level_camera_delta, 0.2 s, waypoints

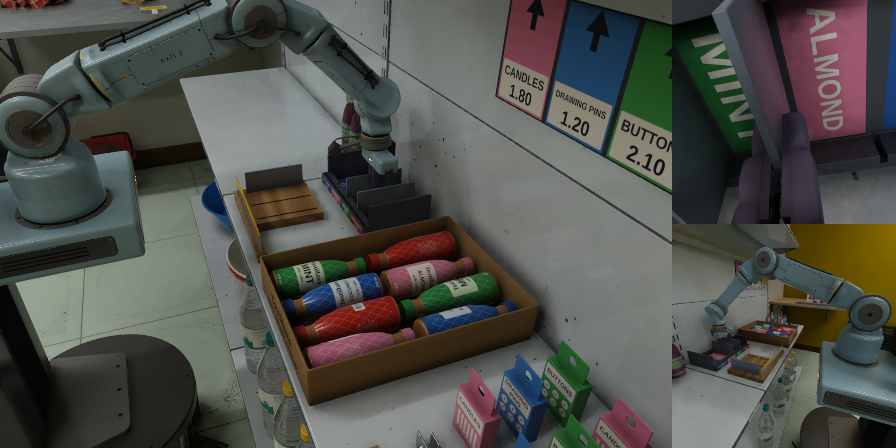R 82 587 1085, 0 100 0, -34 0 94, 3. Camera 641, 0 54 84, 100 1 0

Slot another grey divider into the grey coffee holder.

R500502500500500500497
